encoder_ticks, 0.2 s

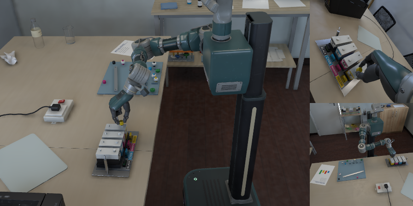R joints 74 20 -81 114 42 -85 68, 483 105 866, 1 0 -100, 93 37 1, 5, tips 16 33 124, 16 61 125, 6 45 63, -10 43 56, -22 42 51. Torso joints 603. Base. Camera 335 1285 1768, 0 -82 -57, -100 3 -5
2887,2277,1127,3339,2527,1080,2825,5,16,33,124,16,61,125,6,45,63,-10,43,56,-22,42,51,603,0,0,2048

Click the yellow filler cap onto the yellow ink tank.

2889,2272,1119,3335,2525,1075,2817,0,18,50,119,18,44,119,6,45,63,-10,42,56,-22,42,51,603,0,0,2048
